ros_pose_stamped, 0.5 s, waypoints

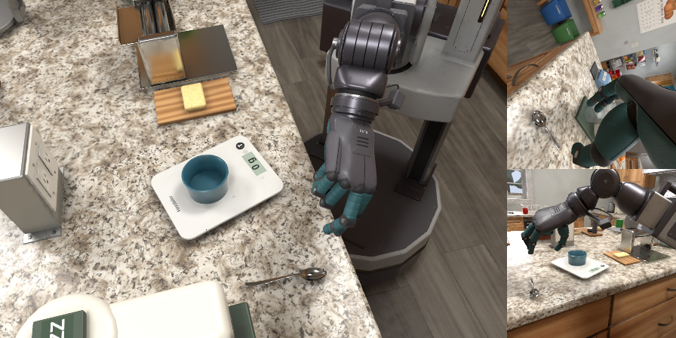R 651 121 1074, 40 -30 -86, 71 70 8, 59, tips 15 11 122, 24 85 123, 7 85 123, -9 32 78, -18 32 70. Camera 989 239 1623, -50 -36 -79, -53 85 -5
pose: {position: {x: 0.6507, y: 0.1209, z: 1.0745}, orientation: {x: 0.381, y: 0.887, z: -0.061, w: 0.254}}
gripper: {position: 0.0593}
thumb: {thumb_x: 0.0154, thumb_y: 0.0105, thumb_z: 0.1217}
index: {index_x: 0.0238, index_y: 0.0851, index_z: 0.1229}
middle: {middle_x: 0.0065, middle_y: 0.0846, middle_z: 0.1225}
ring: {ring_x: -0.0086, ring_y: 0.0318, ring_z: 0.0783}
little: {little_x: -0.0182, little_y: 0.0324, little_z: 0.0703}

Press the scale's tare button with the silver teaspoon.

finished: true
